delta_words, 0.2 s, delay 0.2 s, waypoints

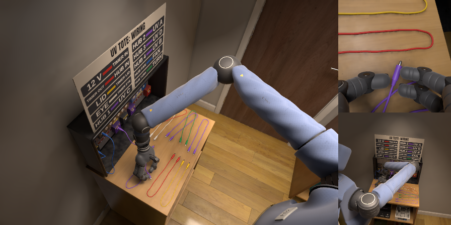R -32 1125 445, 14 93 -35, -67 -17 -72, 14, tips 0 -19 158, 15 18 160, -15 16 158. Base. Camera 1132, 5 79 61, 100 -7 0

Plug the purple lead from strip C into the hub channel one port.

R up 1 away 1 tipaway 0 open 1t500500500i500500500m500501502 B500500500
